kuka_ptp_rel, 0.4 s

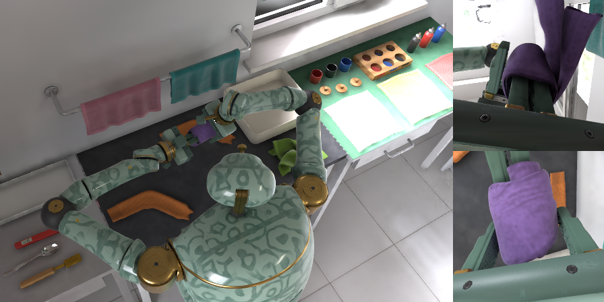R joints 111 38 -66 123 130 -117 25, 455 -96 296, 37 23 -90, 91 13 41, 66. L joints 107 39 -96 122 67 -1 -174, 446 -73 301, 12 -99 -8, 94 9 32, 3. Torso joints 244. Base. Camera -289 329 1451, 46 -32 -83, -49 -87 6

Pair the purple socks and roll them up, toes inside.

R: PTP_REL {A1 -0.46, A2 -0.17, A3 -0.12, A4 -0.12, A5 -0.66, A6 0.18, A7 -0.22}
L: GRIP(0.4)
